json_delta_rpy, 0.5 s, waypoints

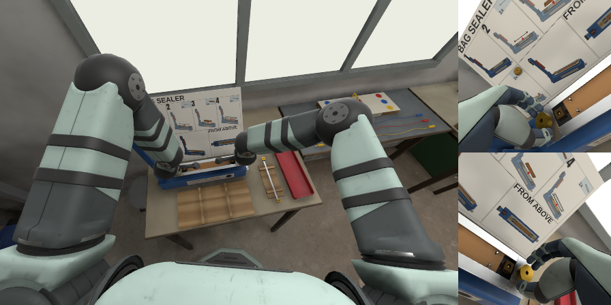R 523 -8 107, -1 1 -100, 100 0 -1, 26, tips 12 20 104, 20 59 105, 5 59 105, -8 33 55. L 457 237 107, -1 0 -100, -89 -46 1, 27, tips 13 -19 105, 20 -58 106, 5 -60 105, -9 -34 55. Base. Head 4 57. Camera 125 6 756, 54 4 -84, 7 -100 0

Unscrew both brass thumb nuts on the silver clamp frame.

{"right": {"position": {"x": 0.2, "y": 0.7, "z": -2.1}, "rotation": {"roll": -0.1, "pitch": 0.0, "yaw": -14.0}, "grip": 0.06, "thumb": {"thumb_x": 1.2, "thumb_y": 10.4, "thumb_z": -2.3}, "index": {"index_x": -0.8, "index_y": -8.1, "index_z": -1.2}, "middle": {"middle_x": 0.0, "middle_y": -8.0, "middle_z": -1.8}, "ring": {"ring_x": 0.0, "ring_y": 0.2, "ring_z": -1.7}}, "left": {"position": {"x": 0.7, "y": 0.5, "z": -1.3}, "rotation": {"roll": 0.0, "pitch": -0.2, "yaw": -13.4}, "grip": 0.05, "thumb": {"thumb_x": 0.7, "thumb_y": -14.5, "thumb_z": -3.5}, "index": {"index_x": -1.3, "index_y": 8.6, "index_z": -1.9}, "middle": {"middle_x": 0.0, "middle_y": 8.3, "middle_z": -1.8}, "ring": {"ring_x": 0.0, "ring_y": 0.0, "ring_z": -2.0}}}
